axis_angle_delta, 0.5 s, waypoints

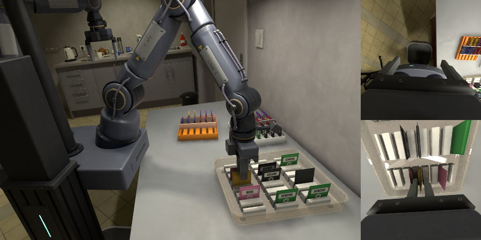R -69 -574 71, 0 0 -100, -98 -21 0, 16. L 377 -2 381, 0 0 -100, 0 -100 0, 110. Base. Camera -605 -508 500, 89 17 -41, 13 -99 -11

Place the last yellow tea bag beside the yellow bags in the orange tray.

right position: -0.1 0.1 -0.5; rotation: -0.92 0.09 -0.38 0.3; gripper: 1.2
left position: 0.1 0.1 0.0; rotation: -0.90 -0.41 0.11 0.1
base: 0.0 0.0 0.1
